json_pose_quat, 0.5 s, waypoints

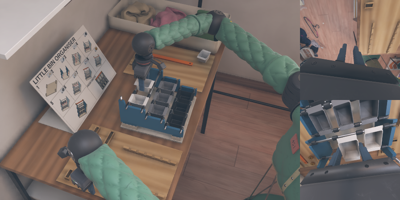R 692 -377 167, 0 0 -100, 33 94 0, 51. L 841 133 226, 0 0 -100, -62 -79 -1, 22. Camera 679 604 1105, -1 -69 -73, -100 2 0
{"right": {"position": [0.692, -0.377, 0.167], "rotation": [0.000, -0.166, -0.986, 0.001], "gripper": 0.051}, "left": {"position": [0.841, 0.133, 0.226], "rotation": [0.003, -0.945, 0.326, -0.001], "gripper": 0.022}}

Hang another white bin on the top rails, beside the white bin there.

{"right": {"position": [0.692, -0.377, 0.139], "rotation": [0.001, -0.166, -0.986, 0.000], "gripper": 0.062}, "left": {"rotation": [0.003, -0.945, 0.326, 0.000]}}
